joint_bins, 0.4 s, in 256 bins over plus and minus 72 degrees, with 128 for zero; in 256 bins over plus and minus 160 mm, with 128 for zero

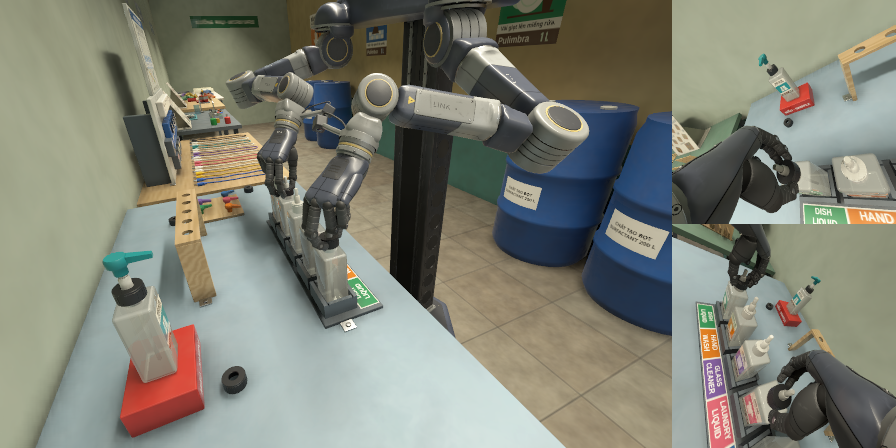R joints 25 71 -98 110 37 -72 64, 424 16 951, 0 -1 -100, 88 47 -1, 38, tips 15 20 124, 24 74 125, 6 73 125, -10 43 56, -22 41 51. L joints 70 57 -88 110 33 -77 46, 489 278 952, -1 1 -100, -98 -19 1, 28, tips 16 -25 124, 24 -68 125, 6 -68 125, -10 -40 62, -21 -40 56. Torso joints 630. Base. Camera 759 663 1222, -53 -71 -46, -79 62 -5

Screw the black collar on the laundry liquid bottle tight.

137 145 120 114 190 172 36 108 128 127 128 128 129 128 128 129 128 128 127 134 128 127 133 135 141 128 111 190 154 40 31 128 123 126 128 131 127 128 131 127 128 128 126 128 128 127 128 128 128 128
